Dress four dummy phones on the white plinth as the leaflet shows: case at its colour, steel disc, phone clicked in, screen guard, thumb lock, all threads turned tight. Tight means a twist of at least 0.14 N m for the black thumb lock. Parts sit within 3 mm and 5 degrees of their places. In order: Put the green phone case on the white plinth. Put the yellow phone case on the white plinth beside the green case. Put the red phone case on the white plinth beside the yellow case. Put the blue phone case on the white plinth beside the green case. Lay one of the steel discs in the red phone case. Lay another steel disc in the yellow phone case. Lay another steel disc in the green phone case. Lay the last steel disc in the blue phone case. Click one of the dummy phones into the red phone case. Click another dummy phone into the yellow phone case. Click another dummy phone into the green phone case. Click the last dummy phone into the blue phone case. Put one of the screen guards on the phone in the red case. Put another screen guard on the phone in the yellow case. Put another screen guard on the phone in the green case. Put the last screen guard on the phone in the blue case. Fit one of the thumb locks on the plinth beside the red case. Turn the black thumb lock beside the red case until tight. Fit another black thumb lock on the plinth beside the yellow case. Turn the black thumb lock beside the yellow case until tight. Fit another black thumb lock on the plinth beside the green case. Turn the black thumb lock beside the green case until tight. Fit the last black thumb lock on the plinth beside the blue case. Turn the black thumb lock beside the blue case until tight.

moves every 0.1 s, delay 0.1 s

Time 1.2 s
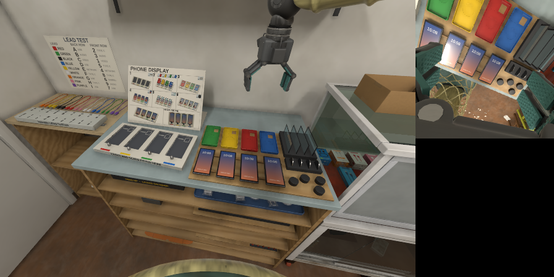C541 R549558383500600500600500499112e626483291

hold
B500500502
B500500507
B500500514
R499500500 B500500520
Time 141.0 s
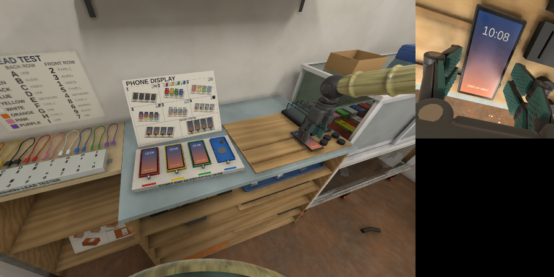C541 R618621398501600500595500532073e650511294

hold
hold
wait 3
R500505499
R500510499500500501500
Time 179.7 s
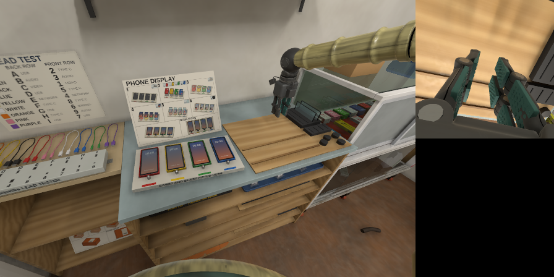C541 R593604426506600502595494530026e630510317

R554499524500499502500e512519505
R553500524e509520507
R553500524500500501500e506521509
R552500523500499501500e503521511
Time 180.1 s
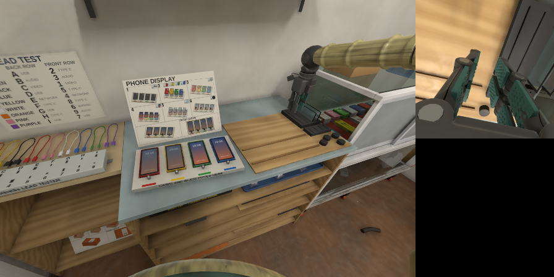C541 R616604436503600501595497531026e634519319

R550501522500499501500e500522514
R545503521500500501500e498523515
R533505516500500501500
R520505510
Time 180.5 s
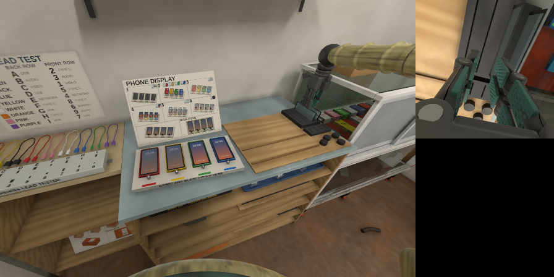C541 R636606445500600500595500531026e633529325

R508503504
R501500501
hold
hold
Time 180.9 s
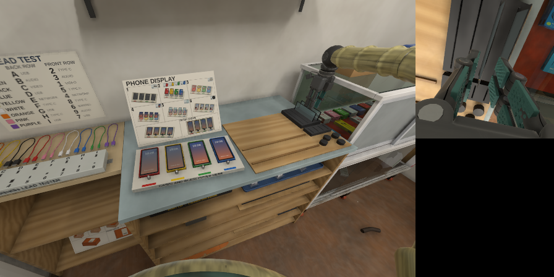C541 R638607446500600500595500532026e633530326

R499499500
hold
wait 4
R498499499
hold
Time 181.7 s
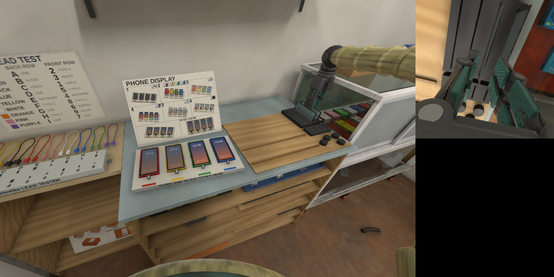C541 R638607446500600500595500532026e633530326

hold
R500499500
R500500501
R498505504
